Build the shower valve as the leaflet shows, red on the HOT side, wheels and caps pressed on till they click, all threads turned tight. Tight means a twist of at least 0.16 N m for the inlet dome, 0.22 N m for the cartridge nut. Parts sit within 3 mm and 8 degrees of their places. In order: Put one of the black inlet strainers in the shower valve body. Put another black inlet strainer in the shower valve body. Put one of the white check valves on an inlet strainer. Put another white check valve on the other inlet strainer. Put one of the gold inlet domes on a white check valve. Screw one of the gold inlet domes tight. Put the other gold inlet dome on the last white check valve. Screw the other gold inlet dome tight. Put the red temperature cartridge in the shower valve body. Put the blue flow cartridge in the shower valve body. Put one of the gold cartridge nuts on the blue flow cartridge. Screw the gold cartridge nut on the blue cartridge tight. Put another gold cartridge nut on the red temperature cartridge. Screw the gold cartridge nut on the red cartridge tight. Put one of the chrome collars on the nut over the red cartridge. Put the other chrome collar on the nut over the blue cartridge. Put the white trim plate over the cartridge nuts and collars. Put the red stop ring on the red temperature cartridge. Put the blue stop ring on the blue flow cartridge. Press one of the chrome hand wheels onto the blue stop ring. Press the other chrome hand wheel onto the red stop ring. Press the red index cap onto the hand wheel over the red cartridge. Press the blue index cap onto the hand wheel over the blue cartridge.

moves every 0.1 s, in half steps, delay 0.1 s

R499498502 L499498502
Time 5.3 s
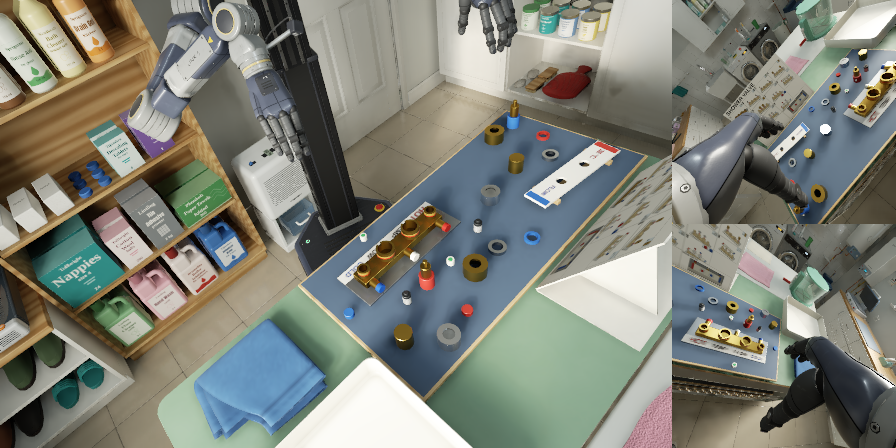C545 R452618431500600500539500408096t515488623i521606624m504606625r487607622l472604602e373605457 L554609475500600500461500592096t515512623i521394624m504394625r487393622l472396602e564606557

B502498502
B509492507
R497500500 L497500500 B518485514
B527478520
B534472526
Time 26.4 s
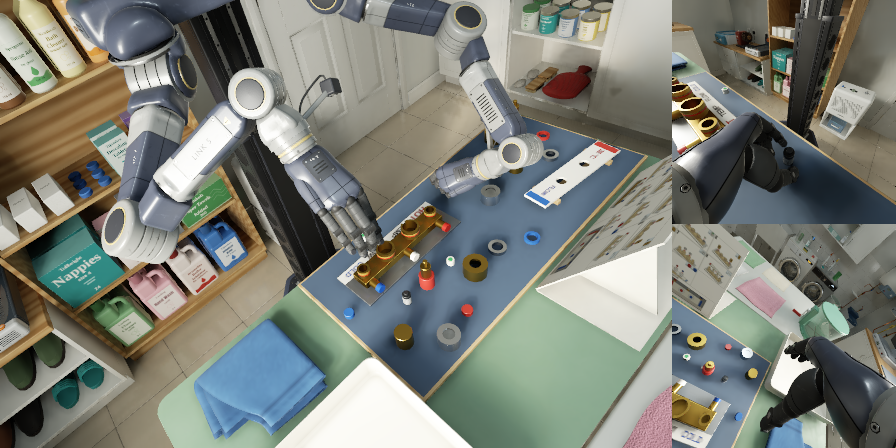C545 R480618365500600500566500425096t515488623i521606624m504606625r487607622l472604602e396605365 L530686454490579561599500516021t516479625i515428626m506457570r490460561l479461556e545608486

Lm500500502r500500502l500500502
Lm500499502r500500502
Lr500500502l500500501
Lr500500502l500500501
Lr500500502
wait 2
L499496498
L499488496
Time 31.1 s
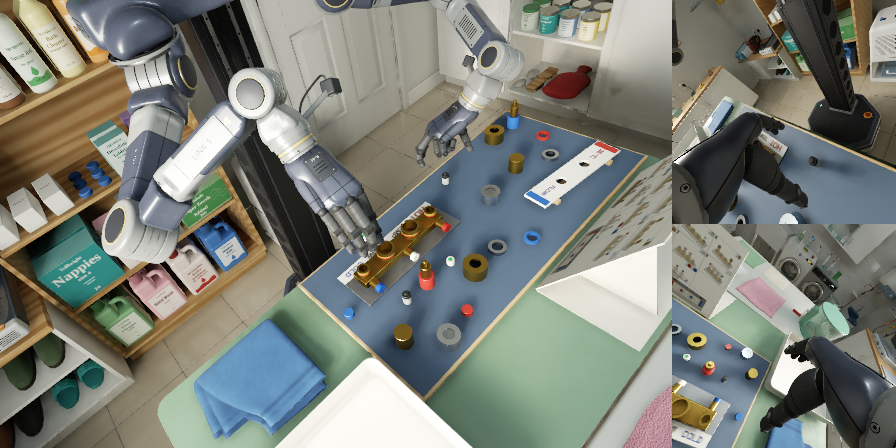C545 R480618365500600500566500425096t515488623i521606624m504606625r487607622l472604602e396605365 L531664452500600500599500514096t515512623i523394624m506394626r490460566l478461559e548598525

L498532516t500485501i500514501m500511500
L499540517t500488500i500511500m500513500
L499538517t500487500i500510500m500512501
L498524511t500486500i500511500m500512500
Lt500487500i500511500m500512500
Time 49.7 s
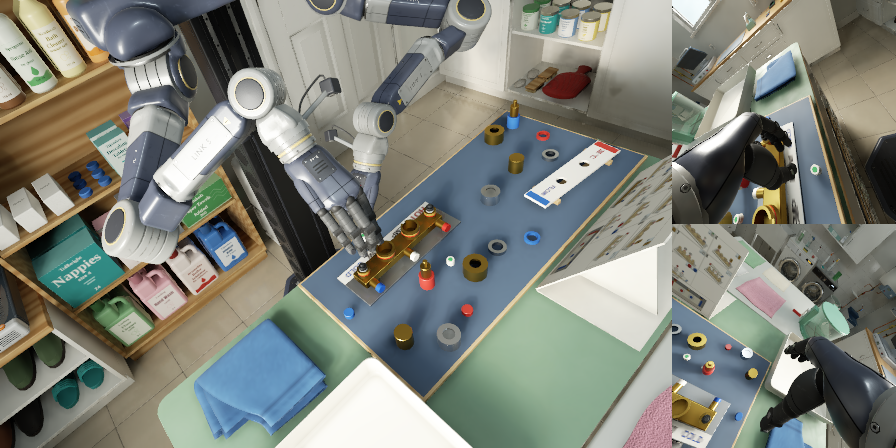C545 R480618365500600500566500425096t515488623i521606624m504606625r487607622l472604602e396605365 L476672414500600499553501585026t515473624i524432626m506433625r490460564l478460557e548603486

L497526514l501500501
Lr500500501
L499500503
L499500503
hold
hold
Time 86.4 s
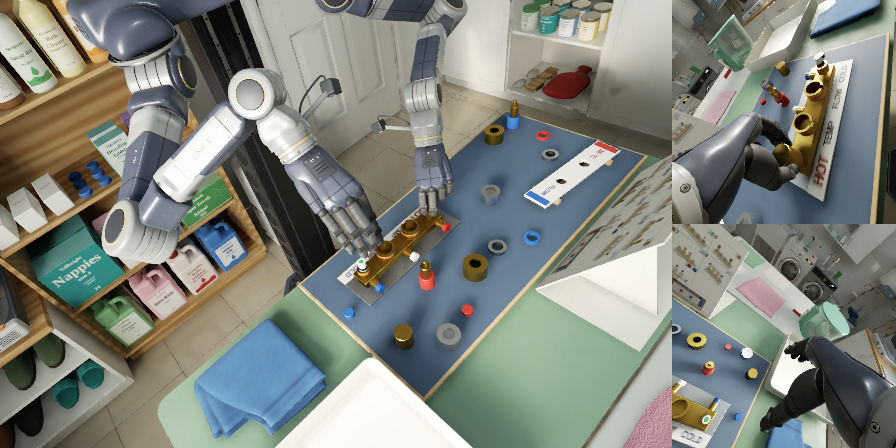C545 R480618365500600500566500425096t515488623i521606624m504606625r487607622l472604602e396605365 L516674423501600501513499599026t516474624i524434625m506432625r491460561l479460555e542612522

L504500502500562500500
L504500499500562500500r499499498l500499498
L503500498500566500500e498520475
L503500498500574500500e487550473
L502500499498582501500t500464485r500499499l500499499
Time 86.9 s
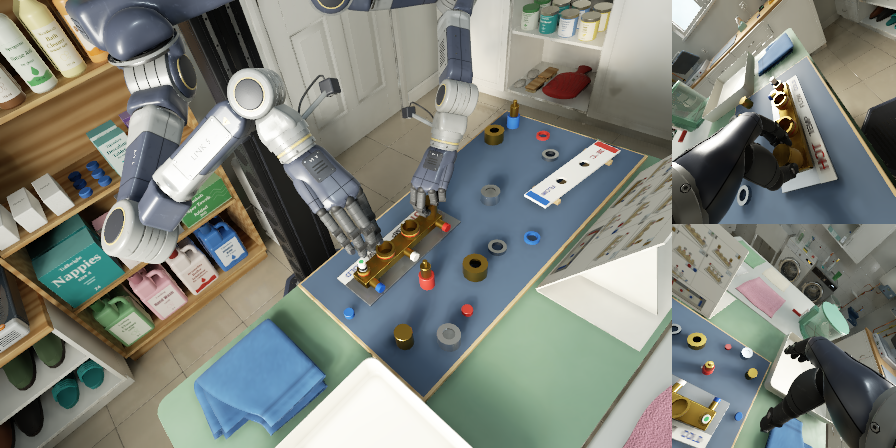C545 R480618365500600500566500425096t515488623i521606624m504606625r487607622l472604602e396605365 L516674423501600501567499574026t518474624i524434625m505432625r490459557l478459552e551597512

L502500499498592501500
L502500499500600500500e501498401
L501500497500606500500t499465485m501519492r500499499
L499500498500606500500e490482387
L499500498500606500500
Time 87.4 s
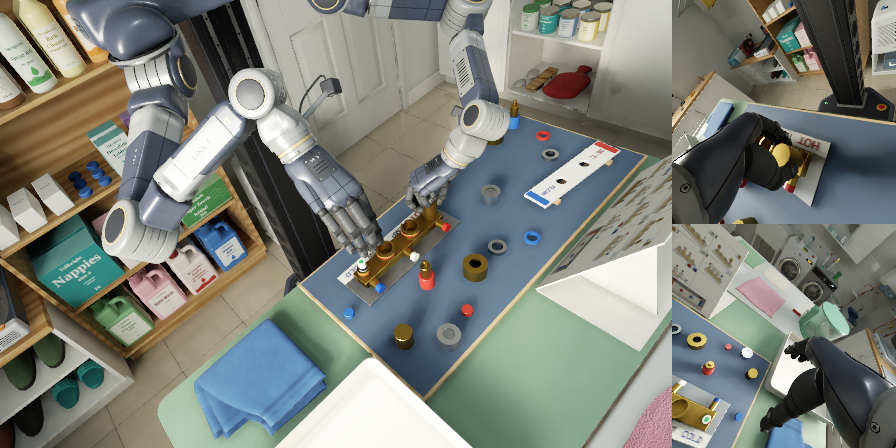C545 R480618365500600500566500425096t515488623i521606624m504606625r487607622l472604602e396605365 L516674423500600500600500492026t518474624i524434625m505432625r490458556l478458551e550601493

L496500498499606498500e473480395
L496500498500606500500e468468398
L496500498500592500500
L494498499502554499500t498464485
hold
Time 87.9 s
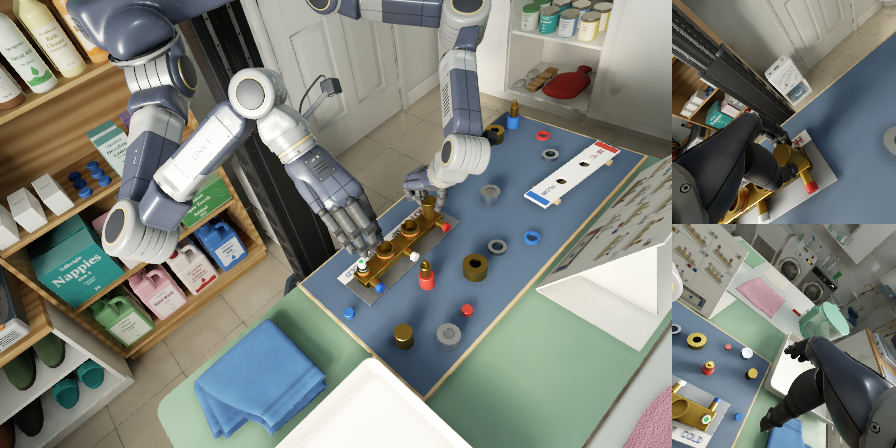C545 R480618365500600500566500425096t515488623i521606624m504606625r487607622l472604602e396605365 L517674423500600499557500418026t517474624i524434625m506432625r490457556l478458551e544594468

hold
hold
Lt499476492i498512496m500513495
L493500500t500494499i500503499m500503499
Lt501501500i500499500m500499500
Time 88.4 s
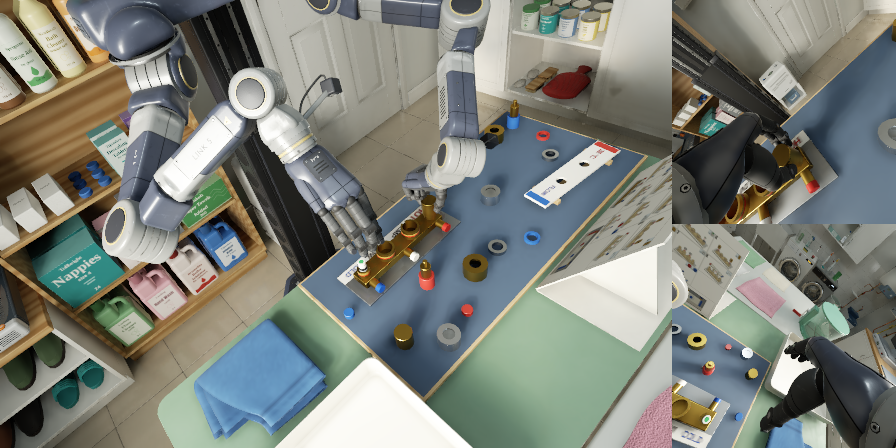C545 R480618365500600500566500425096t515488623i521606624m504606625r487607622l472604602e396605365 L517674423500600500554500416026t515474624i524434625m506432625r490457556l478458551e543594466

L493500500498492501500t500502500i500498500m500498500
L496500501498454501500t500503500i499497500m500497500e513506527
L497500502500414500500t499505500i499495500m500495500r500500501l500500501
L499498503500396500500t499506500i499492500m500495500r500500503l500502503e529520584
L499498503500394500500t499504500r500501503l501503504
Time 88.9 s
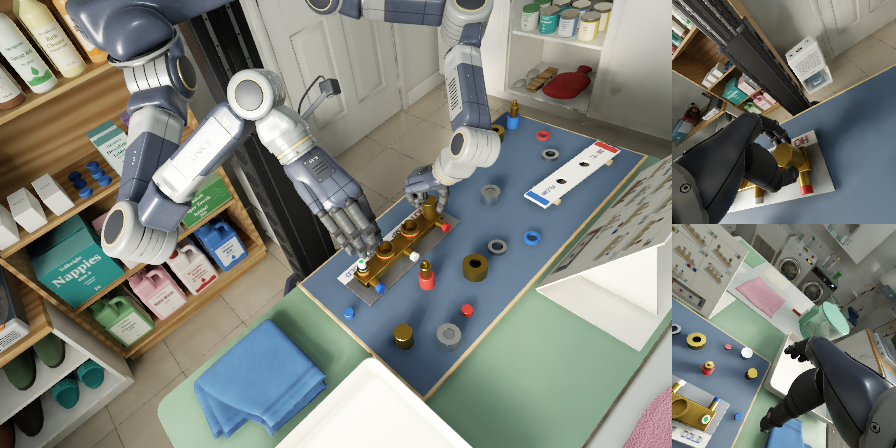C545 R480618365500600500566500425096t515488623i521606624m504606625r487607622l472604602e396605365 L516674423500600500585500447037t516480625i524428625m506427626r490457557l478458552e546595473

L499498503500394500500t499501500i500498500r500502507l500501504e520518602
L498498501498394501500l500500502e515512605
L498500501498394501500r500500504l500500502
L497500502500396500500r500500502e502500593
L497498502500410500500r500500502l500500502
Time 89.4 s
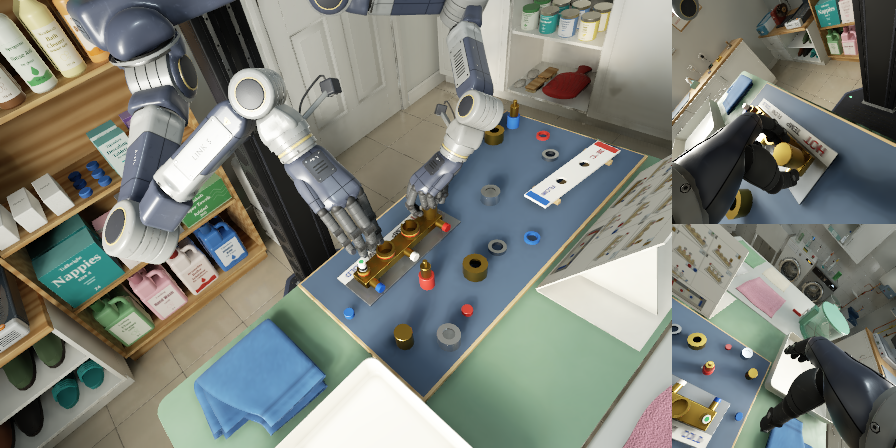C545 R480618365500600500566500425096t515488623i521606624m504606625r487607622l472604602e396605365 L516674423500600500590500544042t515482625i524425625m506424625r490459564l478460556e551599501

L499498503499424498500e504474545
L498500501499432498500l500500502
L498498501500436500500l501501502e501486523
L497498502498440501500e488524532
L497498502498440501500
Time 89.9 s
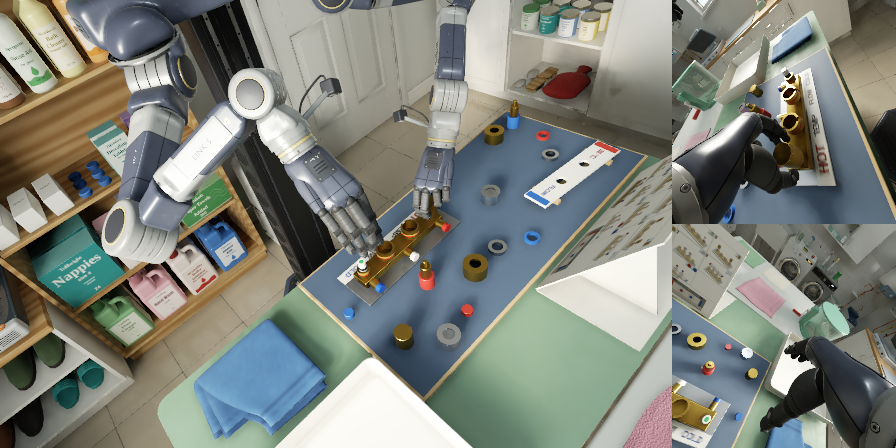C545 R480618365500600500566500425096t515488623i521606624m504606625r487607622l472604602e396605365 L516674423501600501542499591042t515482625i524425625m506424625r490459566l478461559e552594513

L497500502500438500500
L497500499502428499500
L499500498502416499500
L502498499499406498500
L503498501501398497500
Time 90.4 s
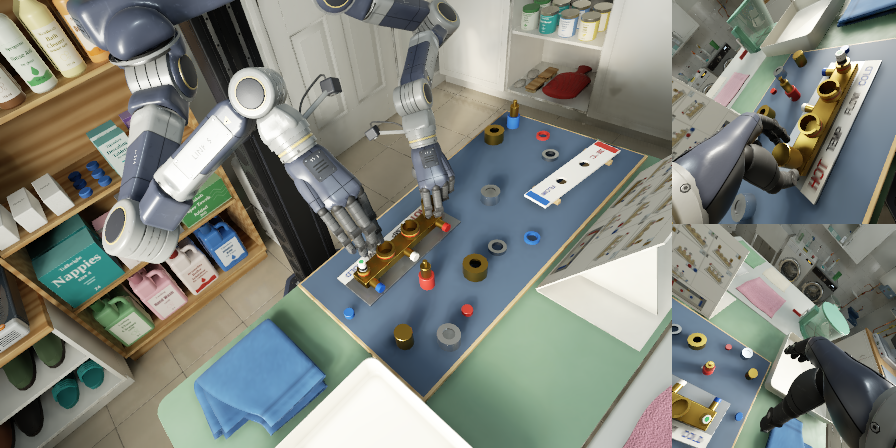C545 R480618365500600500566500425096t515488623i521606624m504606625r487607622l472604602e396605365 L516674423499600500475499597042t515482625i524425625m506424625r490459566l479461560e538618523

L502498499502394499500
L500500500502394499500
L496504505503424498500
L494504506503468498500
L499502506
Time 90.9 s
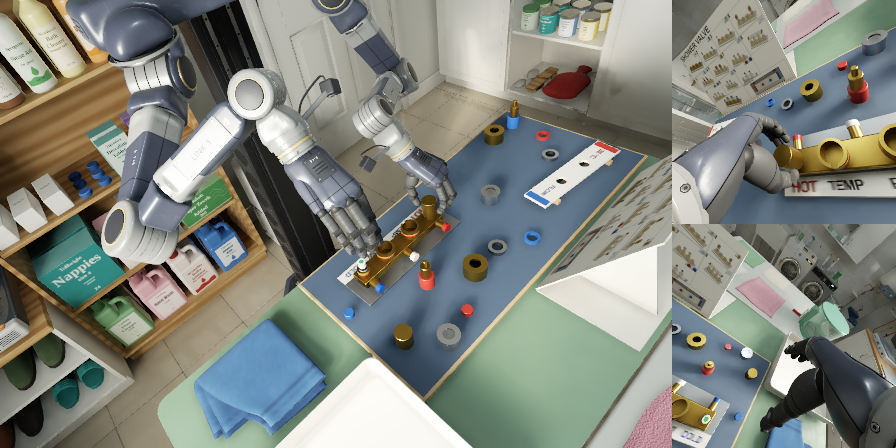C545 R480618365500600500566500425096t515488623i521606624m504606625r487607622l472604602e396605365 L516673422500600500412500547042t515482625i524425625m506424625r490459566l479461560e510643510

hold
Lt500498500i500502500m500502500
Lt500495500i500505500m500505500
Lt500495500i500505500m500505500
Lt500495500i500505500m500505500
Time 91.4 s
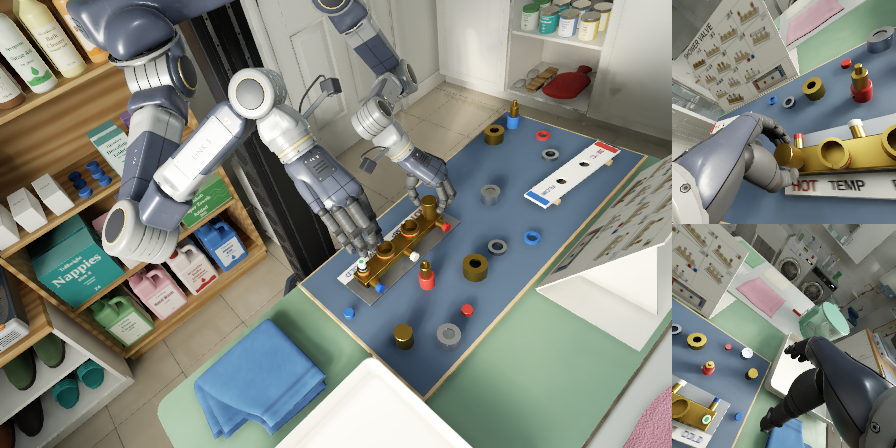C545 R480618365500600500566500425096t515488623i521606624m504606625r487607622l472604602e396605365 L516674423500600500411500546036t515479625i524428625m506428626r490459566l479461560e509644509

Lt500495500i500505500m500505500
Lt500501500i500505500m500505500
L499500503500502500500t500497499i500502499m500502499
L499500503500510500500t501481495i499508498m500508497r500500498l500500498
L497500502500520500500t503467489i498514496m500513494r500500497
L498498501500548500500t504462485i497518495m499517493l501500497e555466536
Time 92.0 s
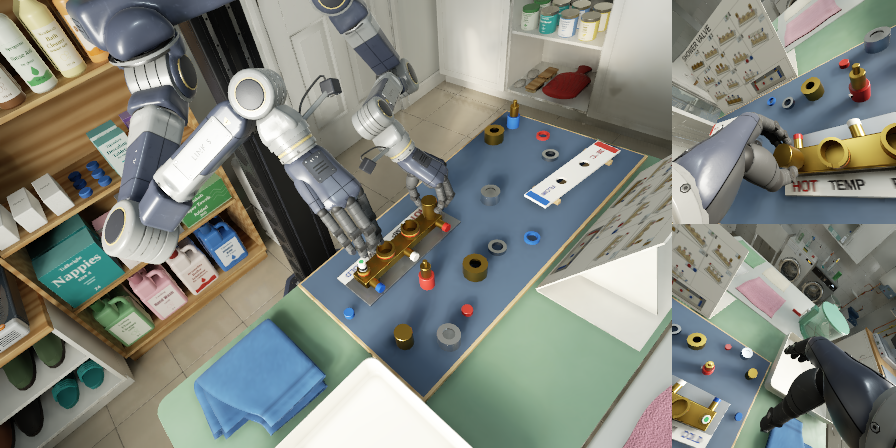C545 R480618365500600500566500425096t515488623i521606624m504606625r487607622l472604602e396605365 L516674423500600501413500549030t515477624i524432625m506432625r490459566l479461559e510643510

L500498500500582500500i497518494r500500497
L499500503500600500500t504463485i497519494m499519492r500500497l501499497
L499500503498604501500e608392546
L499500503499596503500r500500497l500500498
L499500503501586502500l500500498
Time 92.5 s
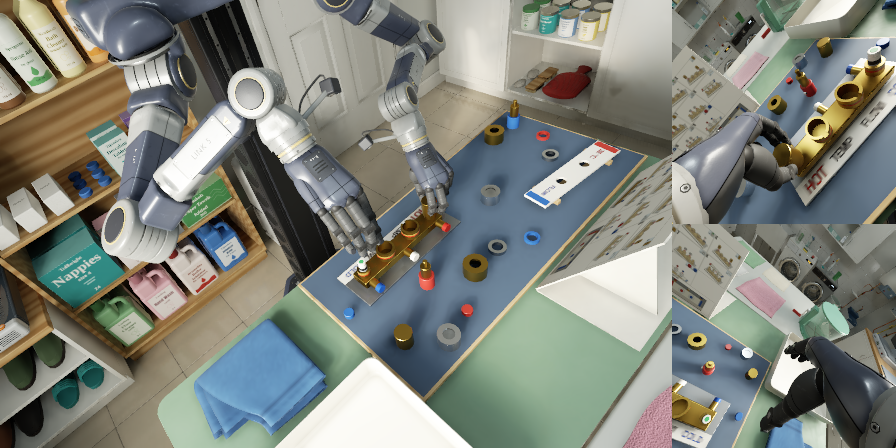C545 R480618365500600500566500425096t515488623i521606624m504606625r487607622l472604602e396605365 L516674423501600501468500595027t516475624i523433625m505433625r490460561l479460555e532625522

L499500503500578500500r500499497l500500498
L499500503498568501500
L499500503498560501500t502463485l500499498
L501500502500556500500r499499498
L503500501500560500500e502506477
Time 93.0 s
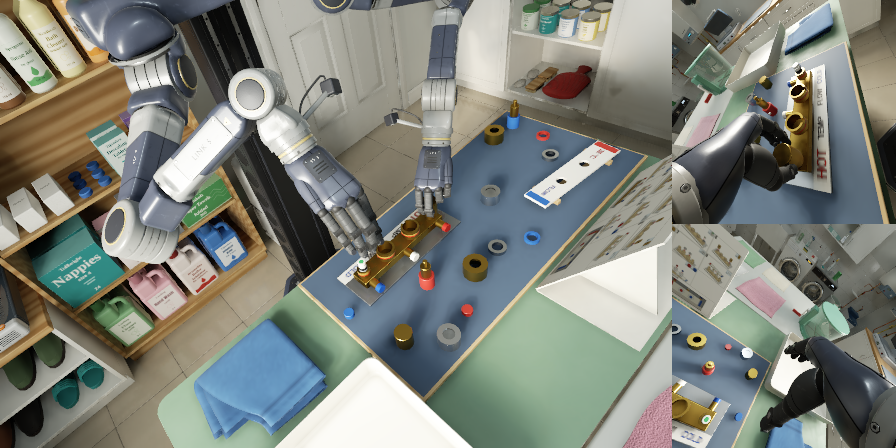C545 R480618365500600500566500425096t515488623i521606624m504606625r487607622l472604602e396605365 L516674423500600500537500593027t516474624i523432625m504432625r490459558l479460552e552594515

L502500499500570500500e482566491
L500500500498578501500e479572473
L500500500498588501500
L500500500500600500500
L499500498500604500500e500494395
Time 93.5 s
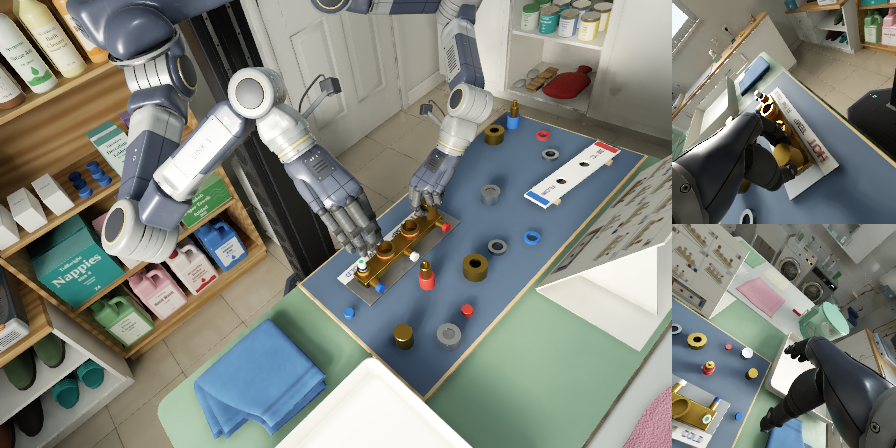C545 R480618365500600500566500425096t515488623i521606624m504606625r487607622l472604602e396605365 L516674423500600500587500549027t516474624i523432626m504432625r490458556l478459551e550602506

L499500498500606500500
L497500499500606500500t501463485r500499499l500499500e485480387
L497500499500606500500
L497500499500606500500e472470396
L496500501500604500500
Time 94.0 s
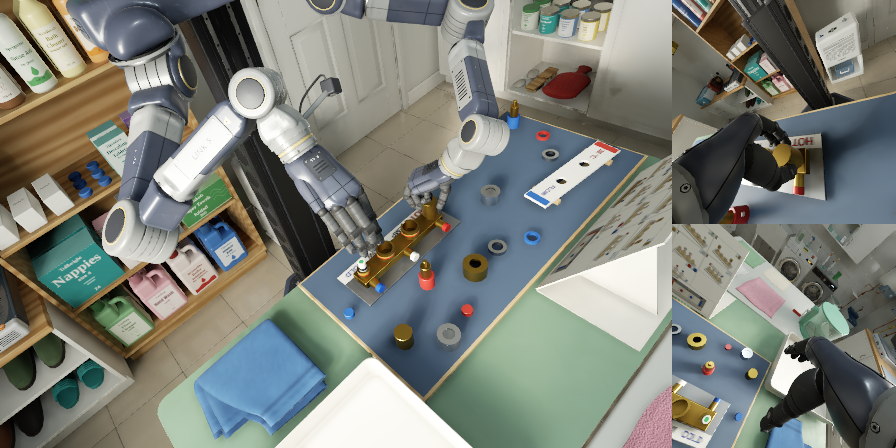C545 R480618365500600500566500425096t515488623i521606624m504606625r487607622l472604602e396605365 L517674423500600499589500455027t515474624i523432626m504432625r490457556l478458551e547599479

L496500501502574499500e474480436
L496500501502532499500
hold
L496500501500502500500
Lt500467487i499517494m501516493
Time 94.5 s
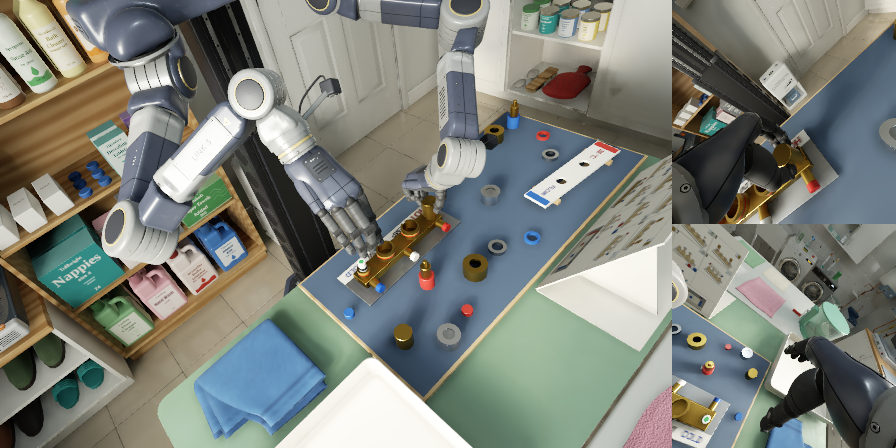C545 R480618365500600500566500425096t515488623i521606624m504606625r487607622l472604602e396605365 L517674423500600500554500416027t515475624i523433625m504432625r490457556l478458551e543594466

Lt500484496i500508498m501508498
Lt500501500i499500500m499500500
Lt501502500i499498500m499499500
L497500502500498500500t501502500i499497500m499498500
L497500502500466500500t500503500i500496500m500497500
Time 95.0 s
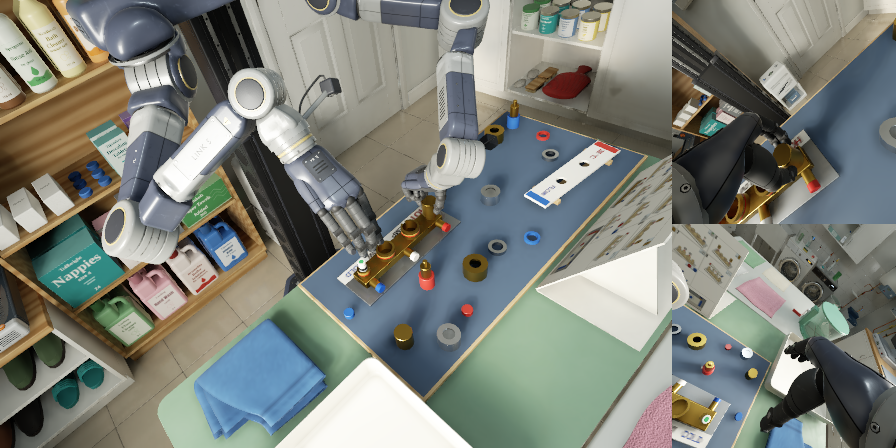C545 R480618365500600500566500425096t515488623i521606624m504606625r487607622l472604602e396605365 L516674423500600500554500416031t515477624i523431626m504431626r490457556l478458551e543594466

L497500502500424500500t500507500i500493500m500493500r500501502l500501501e522516555
L499500503499400498500t500506500i500495500m501495500r500502506l501502505
L501498504499394498500t500503500i500498500r500501504l500501503e528520597
L501498504498392501500t500499500m501500500r500502504l501501505e524518604
L499498503498392501500m501500500r500501505l501501504
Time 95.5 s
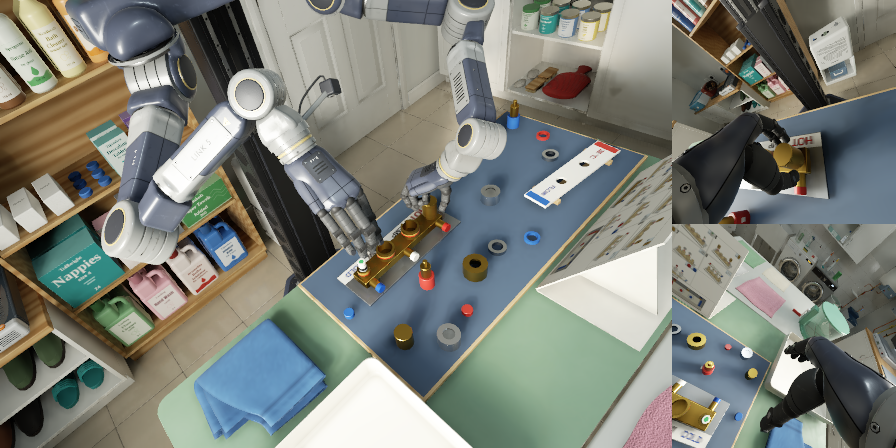C545 R480618365500600500566500425096t515488623i521606624m504606625r487607622l472604602e396605365 L516674423501600500595499468044t515483624i523424626m505424626r490459560l478460554e549598482

L498498501498392501500l501501504e508512605
L498498501500394500500r500499503
L498498501500406500500r500500502l500500501e501492577
L498498501497420499500r500500501
L499500503499428498500e506470534
